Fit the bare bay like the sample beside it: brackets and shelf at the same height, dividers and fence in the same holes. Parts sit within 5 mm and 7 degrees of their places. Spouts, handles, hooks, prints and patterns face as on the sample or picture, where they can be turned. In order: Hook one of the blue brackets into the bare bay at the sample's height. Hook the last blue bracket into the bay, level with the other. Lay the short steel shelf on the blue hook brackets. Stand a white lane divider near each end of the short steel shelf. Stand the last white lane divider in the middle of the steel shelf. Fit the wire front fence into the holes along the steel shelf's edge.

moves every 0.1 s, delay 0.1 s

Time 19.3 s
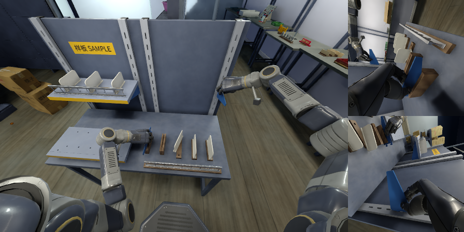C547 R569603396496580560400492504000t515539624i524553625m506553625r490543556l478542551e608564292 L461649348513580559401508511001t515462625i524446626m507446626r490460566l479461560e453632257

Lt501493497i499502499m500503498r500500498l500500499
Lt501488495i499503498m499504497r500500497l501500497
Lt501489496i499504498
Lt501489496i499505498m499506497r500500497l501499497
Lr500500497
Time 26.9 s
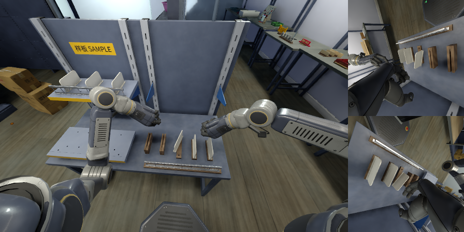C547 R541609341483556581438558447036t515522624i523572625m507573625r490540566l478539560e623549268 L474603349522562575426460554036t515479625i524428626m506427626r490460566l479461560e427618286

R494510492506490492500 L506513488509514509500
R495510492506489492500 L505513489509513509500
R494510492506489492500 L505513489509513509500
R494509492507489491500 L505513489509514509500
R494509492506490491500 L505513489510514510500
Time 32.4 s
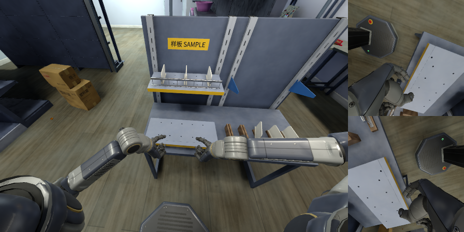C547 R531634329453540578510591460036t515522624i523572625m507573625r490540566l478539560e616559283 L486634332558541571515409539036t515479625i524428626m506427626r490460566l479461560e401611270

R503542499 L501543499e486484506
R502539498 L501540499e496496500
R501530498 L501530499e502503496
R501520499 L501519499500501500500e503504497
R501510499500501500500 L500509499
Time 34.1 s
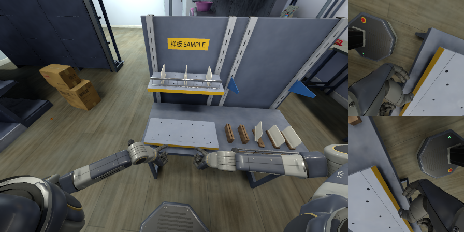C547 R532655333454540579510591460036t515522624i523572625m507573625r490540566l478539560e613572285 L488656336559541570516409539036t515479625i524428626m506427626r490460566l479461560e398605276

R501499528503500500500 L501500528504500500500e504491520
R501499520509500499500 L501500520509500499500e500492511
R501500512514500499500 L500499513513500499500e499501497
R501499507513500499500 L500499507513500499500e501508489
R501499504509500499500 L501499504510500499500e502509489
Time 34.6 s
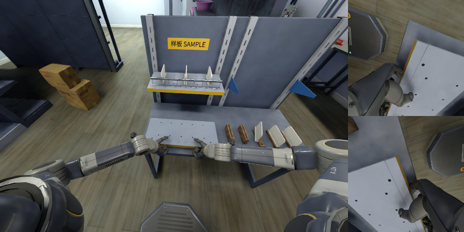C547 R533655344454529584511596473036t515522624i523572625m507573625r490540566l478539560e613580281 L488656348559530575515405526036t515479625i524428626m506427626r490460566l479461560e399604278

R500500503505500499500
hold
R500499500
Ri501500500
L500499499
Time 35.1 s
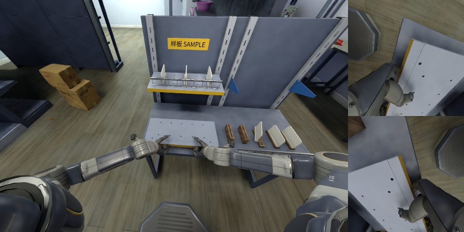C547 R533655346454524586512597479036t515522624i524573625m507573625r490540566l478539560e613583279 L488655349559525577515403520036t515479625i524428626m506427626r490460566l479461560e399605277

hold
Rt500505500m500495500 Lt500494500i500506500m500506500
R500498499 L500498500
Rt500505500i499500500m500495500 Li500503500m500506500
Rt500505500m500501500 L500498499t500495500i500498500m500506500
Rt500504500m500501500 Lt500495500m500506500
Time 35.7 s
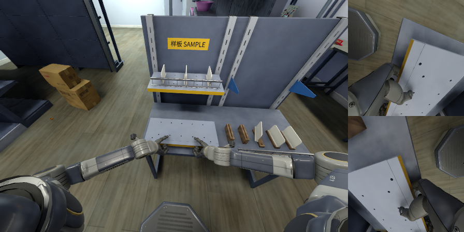C547 R533655346454524586512597479028t515527625i524573625m507569626r490540566l478539560e613583279 L488655349559525577514403520025t515472625i524431626m506434626r490460566l479461560e399605277

Rt500504500 Lt500495500m500501499
Rt500504500 Lt500495500
Rt500504500 Lt500497500
Rt500504500 Lt501487495i499509498m500511496r500500499l500500499
Rt500504500 Lt503473488i498517495m499518493r500500497l500500497
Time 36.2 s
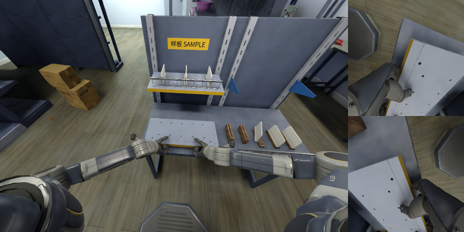C547 R533655346454524586512597479023t515533625i523573625m507570626r490540566l478539560e613583279 L488655349559525577514403520020t515467625i524431625m506435626r490460566l479461559e399605277

Rt500502500 Lt505463480i497521493m499523489
Rt501513495i500493498m499492497r500500499l501501499 Lt504470486i499510497m499517492r500500497l501500497
Rt503528487i499485496m499485494r500500497l501500497 Lt503474488i500503500m499513494r500500497l501499498
Rt505537479i498481494m499481492l501500497 Lt504470486i500504500m497513494l501499498
Ri499487497r500500497l501500497 Lt505467484i499507499m498515493r500500497l500500498
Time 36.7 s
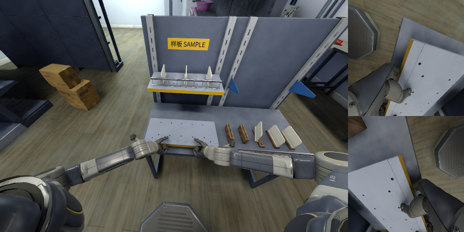C547 R533655346454524586512597479014t515536624i523565623m506566624r490540564l479539558e613582280 L488655350559523577513403519012t515466623i523438623m507440624r490460561l479460555e399606276

Rt505536480r500500497l501500497 Lt506464481i499511497m498517492l500500498
Ri499492499r500500497 Lr500500497l500500498
Rr500500497l500500498 Li499510497l500499498
R499500498501500499500 L500499499502501501500i499508497r499499498
R499497498507499499500r500501497l500501498 L500497499507501501500
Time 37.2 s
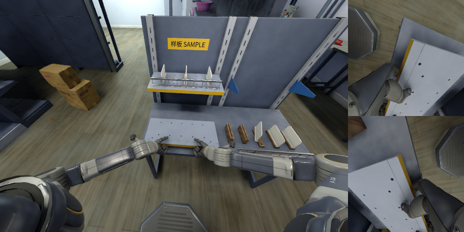C547 R533654346455522586511598481012t515537623i522564623m507564624r490540560l479539554e613584279 L488655350559522578513403518011t514466623i522439623m506441625r491460558l479460552e399606276

R500494498512499498500 L500493499512501500500
R500491498515500497500t505534481i500490497m499488495l500501498 L499490498515501500500m499514492r500499499l500499499
R500481496515500497500t505534481i500488496m499488495r499501498 L498481497515500500500e503512471
R500468493513499498500 L498467493513500499500t504469483i500509497r500498499e499506476
R501457489509500499500t503531483i499486496r499501499l500501499 L498456489509500499500e493497487
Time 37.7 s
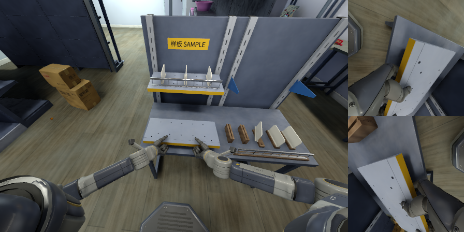C547 R532647345455501589513599505006t517542622i523564624m506562623r490541557l479540552e613596265 L488647349559502580512401494006t517461622i522438623m505442624r490459556l478458551e401613264

R500450486505500499500 L498449486505500499500e489491498
R500446485503500499500 L497446485e489488503
R500446484r500502499 L497446485502500500500e491489506
R500453486502500500500 L498453487e494492507
R500465489 L498464490502500499500t502470483i499511497e497495507
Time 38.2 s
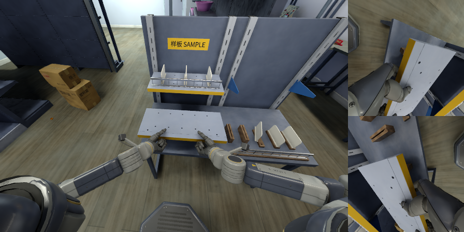C547 R532618337454496589514598512006t517542623i523565624m506561623r490543556l478541551e620584264 L488618340560497580512402487006t516461622i523438623m504442624r490457556l478458551e396608263

R500478494502501500500 L498477494e498497504
R501490498 L499490497
R501497499t502531482i498485495
L499498499
hold
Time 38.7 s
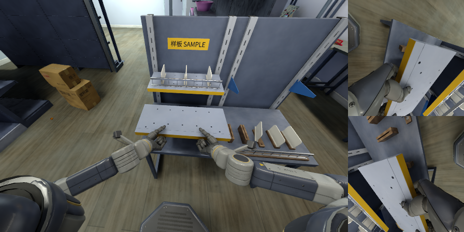C547 R532612335455495589514598513006t516542623i522565624m506562623r490543556l478541551e620582265 L488613339560496580511402486006t516461622i523438624m504442624r490457556l478458551e395607264

B500498500
B501493500
Lt501470483 B502485500
B504477500
Rt501531482m500488495 B505470499
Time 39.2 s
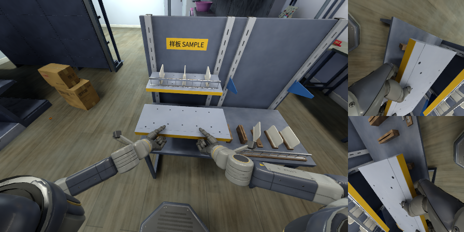C547 R532612335455495589515598513006t516542623i522565624m506562623r490543556l478541551e622582265 L488612339560495580511402486006t516461622i523438624m504442624r490457556l478458551e397607264

B505463499
B506456499
L500499499 B507451500
B508446500
B509441499
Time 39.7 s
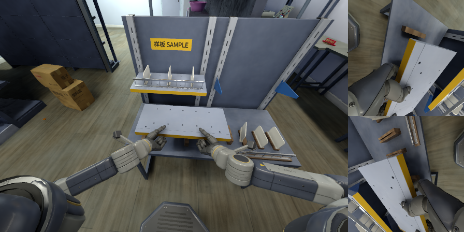C547 R532612335455495589514598513006t516542623i522565624m506562623r490543556l478541551e621582265 L488613339560495580511402486006t516461622i523438624m504442624r490457556l478458551e396607264

B509437499
B509435499
Rt500531483m499488496 Lt500470484 B510433499
B510431499
B510430499
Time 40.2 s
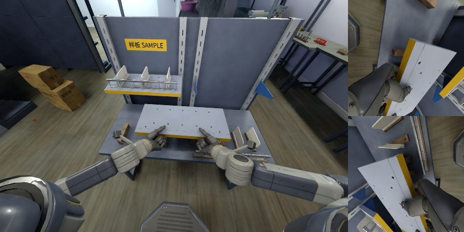C547 R532612335455495589514598513006t516542623i522565624m506562623r490543556l478541551e617582265 L487613339560495580511402486006t516461622i523438624m504442624r490457556l478458551e392607264

B510431499
B510433499
B510435500
B510438500
B509441499
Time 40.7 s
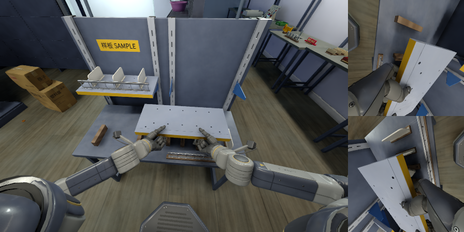C547 R532612335455495589514598513006t516542623i522565624m506562623r490543556l478541551e620582265 L487613339560496580511402486006t515461622i523438624m504442624r490457556l478458551e395607264

B508446499
L498499499501500500500 B507451499
Rt499531482 B506458499
L497499499 B505464500
B504471500
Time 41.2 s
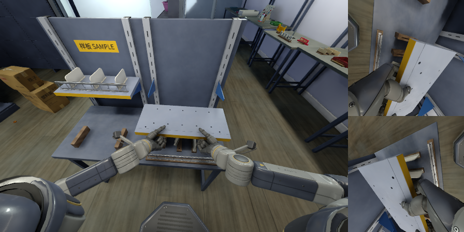C547 R531613335455495589514598513006t515542623i522565624m506562623r490543556l478541551e617582265 L487613339560496580512402486006t515461622i523438624m504442624r490457556l478458551e392607264

B503478500
Lt499470484i498511496m501514493 B502485500
B501493500
hold
hold
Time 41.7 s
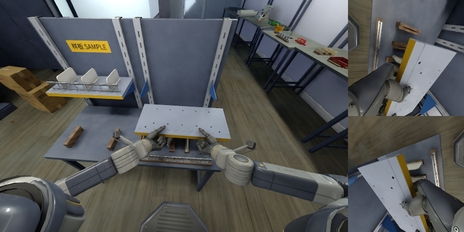C547 R531613335455495589514598513006t515542623i522565624m506562623r490543556l478541551e619582265 L487613339560496580512402486006t515461622i523438624m506441624r490457556l478458551e394607264

hold
hold
hold
R497485499500500500500 L496485499500500500500
R492469499499500500500 L491470499499500500500
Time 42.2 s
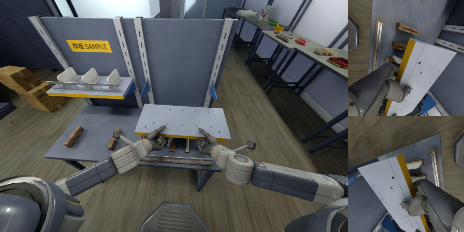C547 R531612335455495589514598512006t515542623i522565624m506562623r490543556l478541551e620582265 L487612339560496580511402486006t515461622i522438624m506441624r490457556l478458551e395607264

R489458500499500499500 L487459500499500500500e493485518
R488454502499500499500 L486454502499499499500
R489455510499500499500 L488456510499499499500
R492461521e489475524 L491462522
R497475534500500500500t499530482 L496475535500500500500
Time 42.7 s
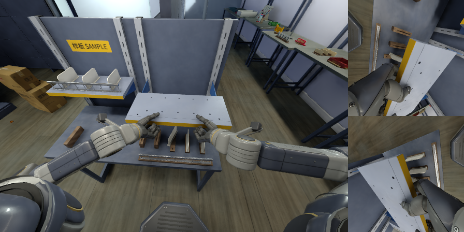C547 R525588340454499589515598509006t515542623i522565624m506562623r490543556l478541551e616566282 L481589343559498580511401489006t515461622i522438624m506441624r490457556l478458551e391595278

R501489545 L501489545
R504497550 L503497549
R504499550 L504499549
R504500549 L504500549e507482523
R504500548 L503500547e506478523
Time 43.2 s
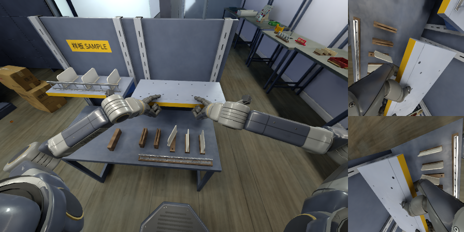C547 R526586363454499589515599509006t515542623i522565624m506562623r490543556l478541551e613563286 L482587367559499580511401490006t515461622i522438624m506441624r490457556l478458551e394589288

R504503542 L503504542e505477520
R504507535 L503508534e506482516
R502511521t498530483i499484495 L501510520e503487509
R501512508 L500511507t498471484e500490504
R501507501 L500506501e498494501
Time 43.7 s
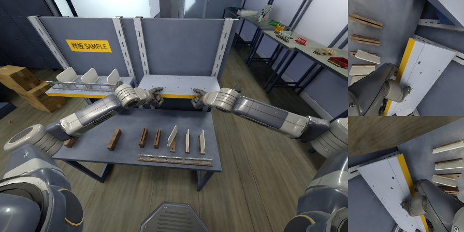C547 R527591381454499589515598509006t515542623i522565624m506562623r490543556l478541551e608564291 L483592385559498580511401490006t515461622i522438624m506441624r490457556l478458551e396577297

L500501499e500498501
hold
R500499499
hold
hold
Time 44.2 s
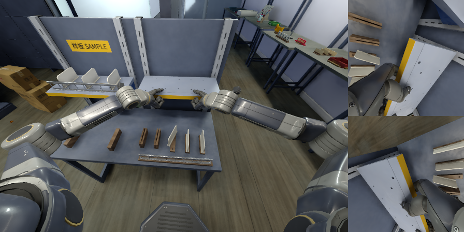C547 R528592382454499589515599509006t515542623i522565624m506562623r490543556l478541551e608565292 L483593385559498580511401490006t515461622i522438624m506441624r490457556l478458551e396577298

R500498498 L499498498
R500498497
L499498498
hold
hold
R502501500 L501500500
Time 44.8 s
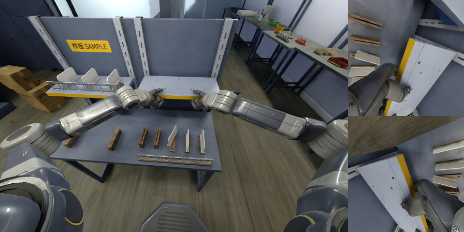C547 R527592381454499589515599509006t515542623i522565624m506562623r490543556l478541551e608565292 L483593385559498580511401490006t515461622i522438624m506441624r490457556l478458551e396576297

R503503501 L502502500
R503505500501500501500 L502504500500500501500
R502506499 L501506500
R502507499 L500507499
R501508498 L500507498502500500500
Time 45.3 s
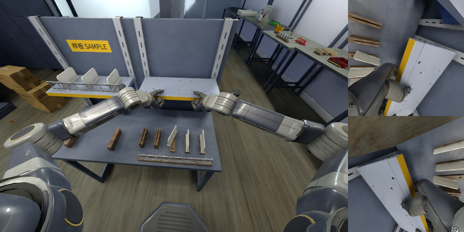C547 R528595382454498589513599509006t515542623i522564624m506562623r490543556l478541551e608567291 L484596386559499580512401490006t515461622i522438624m506441624r490457556l478458551e397578298

R501508498502500499500 L499507498503500500500e500505498
R501507498504500499500 L500506497504500500500t497471484i500511496m499514494e499502498
L500503498
L499500498
hold
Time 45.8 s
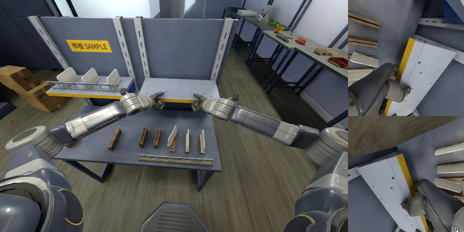C547 R528598382454495589514598512006t515542623i522564624m506562623r490543556l478541551e608571290 L484598385560496580512402486006t515461622i524438624m506441624r490457556l478458551e396579297

hold
Rt498523488i500488496m500491497 L499499499t498477489i499508497m499511495
Rt499508497i500496499m500497499 Lt499492497i500503499m500504498
R500498499t500499500i500501500m500501500 L499498499t500501500i500499500m500499500
R500498499500500500500t500498500i499502500m500502500 L499498499500500500500t500502500i500498500m500498500
R500500498498500500500t500497500i500503500m500503500 L499500498498500500500t499503500i500497500m500497500
R500502498497500500500t500496500i500503500m500503500 L500501498496500500500t500504500i500497500m500497500
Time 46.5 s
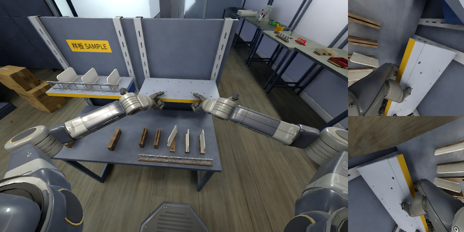C547 R528598382454496589514598512011t515539623i522567624m506564624r490543556l478541551e608571290 L484598385560496580512402487011t515463623i524436624m506439625r490457556l478458551e396579297

R500503498495500500500t500484501i501510501m500510501r500498504l500500503 L501502498496500500500t500515501i500489501m500490500r500501502l500502504
R500502499495500501500t500485501i501508501m500508501l500499503 L501502499496500501500t500513501i500491501r500502506l500501503
R500501499495500501500t500488501i501504501m500504501r500498507l501498506 L501502499495500501500i500496501m500493501r500501504l501502506
R500501498495500500500i501498500l500499504 L500501498495500500500l501501504
R499501493495500500500i500496500r500500504l500500503 L500500494495500500500r500500502l500500503
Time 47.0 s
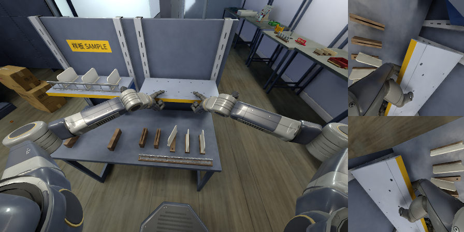C547 R529600382454505589513599502036t515523625i523575626m506572625r490540562l478540556e608567292 L484600385559504580512401496035t515478624i524427625m506428625r490459561l479461557e397575299

R499501485495500500500t500499500i500497500r500500502l500500502 L499500489495500501500l500500502
R498500473495500501500r500500502 L498500478496500501500r500500502l500500502
R498499465495500502500r500500502 L498499468495499500500r500500502
R499501467494503505500l501500501 L499501466493497498500r500500502
R501505475492508508500 L501503471491496496500r500500502
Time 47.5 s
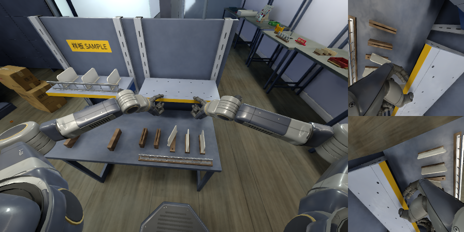C547 R528601370454511588511599493035t515522625i523572625m506572625r490541565l478540558e611565289 L483601375558512580513401505036t515478624i524428625m506428625r490459564l478461559e394574297

R502508484490510511500 L504506482489494493500
R503508490490510512500l500499501 L506507490488492492500r500501501
R504508492491511512500 L506508493487491492500r500501501
R504508491491511512500 L505508493487491491500
R504508490491511512500 L505507493488491491500
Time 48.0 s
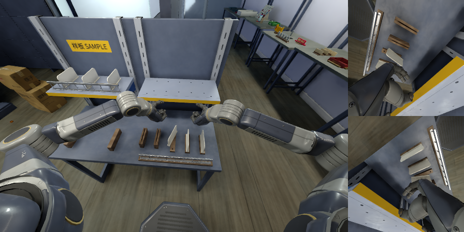C547 R530605363469520593487596475035t515522625i523572625m506572625r490541566l479539560e612571285 L485605367549523584497404528036t515478624i524428625m506428625r490460566l478461559e395577296

R504507491491511512500 L505507493488491492500
R503507491491510512500 L506508493488492492500
R504508492491510512500 L505508494488492491500
R504508492491511512500 L505507494488491491500
R504508492491511512500 L505507493488491492500
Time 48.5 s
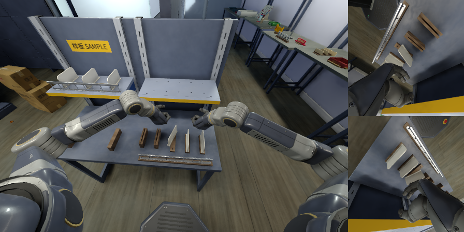C547 R533610358482531594460584465035t515522625i523572625m506572625r490541566l479539560e613579281 L487610364540535585475415547036t515478624i524428625m506428625r490460566l478461559e398582298

R504507491491511512500 L505508493488491492500
R504507491492511512500 L505508494488491492500
R504508492492510512500 L505508494488492491500
R504508492491510512500 L505507493488492491500
R504507492491511512500 L505507494488491492500e503507499
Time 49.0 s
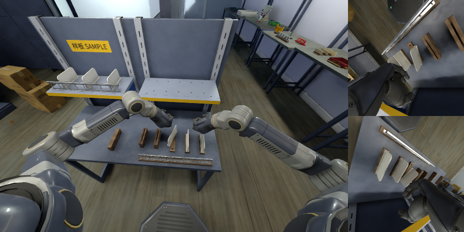C547 R536616354493545589432564463035t515522625i523572625m506572625r490541566l479539560e613589274 L490616360532550580452436559036t515478624i524428625m506428625r490460566l478461559e401589297

R504507492491511512500 L505508494488491492500
R504507492491511512500 L504508494488491491500
R505508493491511512500 L504507494488491491500
R505508493491511512500 L504507494488491492500
R504507492491510512500e499510487 L505508494488492492500
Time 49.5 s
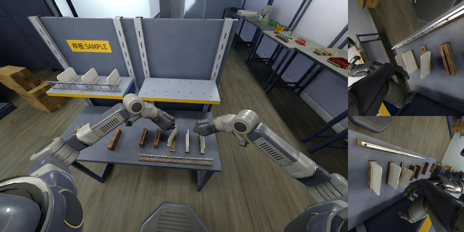C547 R538621350500559581413539471035t515522625i523572625m506572625r490541566l479539560e612596266 L492621357528563572432460562036t515478624i524428625m506428625r490460566l478461559e403594295

R504507492491510512500 L505508494488492491500
R505508492491511512500 L504507495488491491500
R505508492491511512500 L504507494488491492500
R505507492491511512500 L504508494488491492500
R505507493491511512500 L504508494488491491500
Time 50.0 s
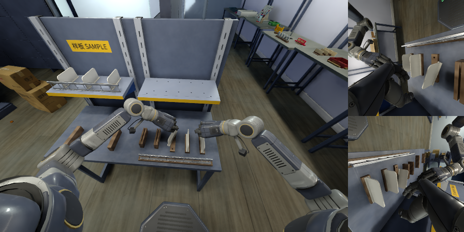C547 R541625346500571570403516483035t515522625i523572625m506572625r490541566l479539560e611602259 L495625355528574562419483556036t515478624i524428625m506428625r490460566l478461559e405599293

R505509493491510512500 L503510495488492491500e503510492
R505515495491510511500 L503516497488492492500
R505520498492510510500 L503522500489492493500
R503523502495506507500 L503524503494495496500
R502523504498502503500 L501521505498498498500
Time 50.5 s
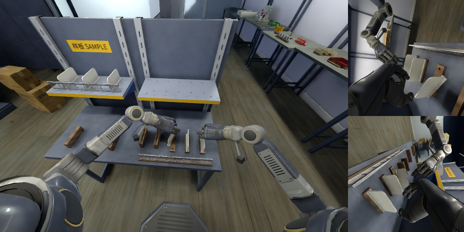C547 R543635344495582558400493502035t515522625i523572625m506572625r490541566l479539560e606611250 L497636354531581549410508544036t515478624i524428625m506428625r490460566l478461559e409608287

R501514503 L500512503
hold
hold
hold
R500508502t500505500i500495500m500496500 L500508502t500496501i500504501m500505500
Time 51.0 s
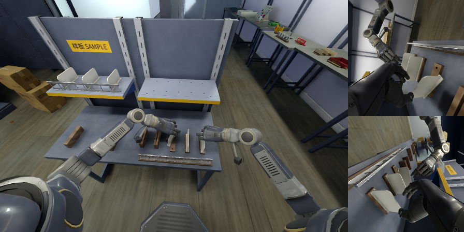C547 R544639345495582557400493502035t515522625i523572625m506572625r490541566l479539560e604612249 L497639355531581549410508543036t515478624i524428625m506428625r490460566l478461559e410609286

R500516505e498502503 L500517504
R500519505t500505500i500495500m500496500 L500520504500501500500t500496500i500505500m500505500
R501518504t500505500i500494500m500496500 L500518503t500495500i500507500m500505500
R500516502t500505500i500495500m500496500 L500516502t500495500i500507500m500505500
R499513501t500505500i500494500m500496500 L500513501t500496500i500506500m500505500
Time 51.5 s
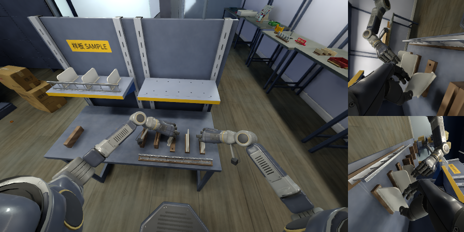C547 R544649347495582557400493502020t515529625i523563626m506566625r490541566l479539560e602614250 L497649357532581549411509544021t515472625i524436626m506436626r490460566l478461559e413611286

R499507500t500504500i500494500m500496500 L499507501t500495500i499507500m500505500
Rt500505500i500494500m500496500 Lt500495500i500507500m500505500
Rt500505500i500494500m500496500 L500500499t500495500i500507500m500506500
Rt500505500i500494500m500496500 Lt500495500i500507499m500506500e498497503
Rt500505500i500494500m500496500 Lt500495500m500506500
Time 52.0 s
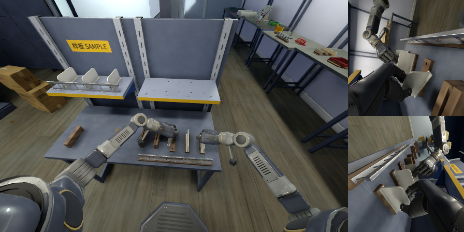C547 R544651347495582557400493502007t515536625i524556626m506560625r490541566l479539560e601614250 L497651357532581549411508544006t515466625i524445626m506443626r490460566l478461559e413612286

Rt500505500m500496500 Lt500495500m500505500
Rt500500499i500498499m500495500 Lt500497499m500501499
Rt500500499m500495500 Lt501493497i499504499m500502498r500500498l501500499
Rm500495500 Lt501490496i498506498m500504497r500500497l501500497
Rt500506499i499496499m500500499
